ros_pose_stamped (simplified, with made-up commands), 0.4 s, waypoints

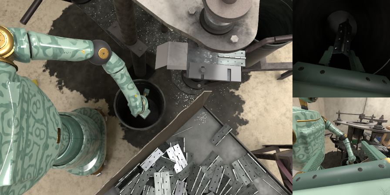R 349 -274 1184, -10 99 -7, 95 12 29, 110. L 460 133 599, -2 2 -100, 76 -65 -2, 46. Camera 505 -49 1743, -1 22 -98, 100 -3 -1
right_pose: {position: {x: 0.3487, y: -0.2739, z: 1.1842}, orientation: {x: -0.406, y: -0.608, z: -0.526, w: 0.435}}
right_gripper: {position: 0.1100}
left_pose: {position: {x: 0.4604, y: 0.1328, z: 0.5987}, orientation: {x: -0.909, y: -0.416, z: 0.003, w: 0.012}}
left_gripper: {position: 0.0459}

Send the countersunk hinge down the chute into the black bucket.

right_pose: {position: {x: 0.3517, y: -0.2741, z: 1.1437}, orientation: {x: -0.409, y: -0.606, z: -0.524, w: 0.437}}
left_pose: {position: {x: 0.4588, y: 0.1330, z: 0.5574}, orientation: {x: -0.909, y: -0.416, z: 0.004, w: 0.013}}
left_gripper: {position: 0.0400}
